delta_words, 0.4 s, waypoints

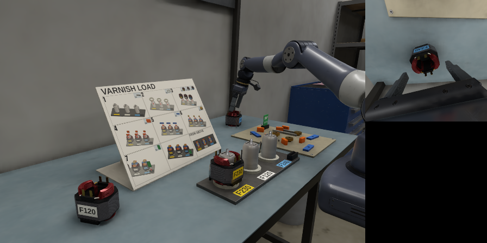R 272 242 1261, -23 97 12, -48 0 -88, 99. Base. Camera 331, 0 25 97, 100 0 0

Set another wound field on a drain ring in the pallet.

R left 3 down 60 away 1 tipaway 0 open 1 B500500500
